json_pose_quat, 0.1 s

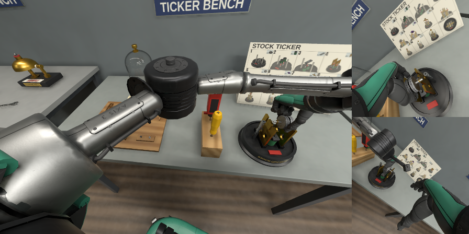R 417 -360 1098, 0 0 -100, 94 35 0, 96, tips 15 -12 123, 21 106 124, 4 106 125, -13 107 122, -28 104 102. L 539 -160 946, -1 0 -100, -95 -31 1, 24, tips 14 -17 124, 15 -68 125, 7 -45 62, -10 -43 56, -22 -42 51. Base. Head 24 38. Camera 139 35 1283, 62 32 -71, 40 -92 -6
{"right": {"position": [0.417, -0.360, 1.098], "rotation": [0.001, 0.572, 0.820, -0.001], "gripper": 0.096, "thumb": [0.015, -0.012, 0.123], "index": [0.021, 0.106, 0.124], "middle": [0.004, 0.106, 0.125], "ring": [-0.013, 0.107, 0.122], "little": [-0.028, 0.104, 0.102]}, "left": {"position": [0.539, -0.160, 0.946], "rotation": [0.002, 0.810, -0.587, -0.004], "gripper": 0.024, "thumb": [0.014, -0.017, 0.124], "index": [0.015, -0.068, 0.125], "middle": [0.007, -0.045, 0.062], "ring": [-0.010, -0.043, 0.056], "little": [-0.022, -0.042, 0.051]}, "base": [0.000, 0.000, 0.000], "head": [0.413, 0.668]}

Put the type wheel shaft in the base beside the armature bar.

{"left": {"position": [0.536, -0.158, 0.945], "rotation": [-0.004, 0.813, -0.583, -0.014], "gripper": 0.009, "thumb": [0.016, -0.041, 0.119], "index": [0.018, -0.046, 0.118], "ring": [-0.011, -0.042, 0.056], "little": [-0.021, -0.042, 0.050]}}
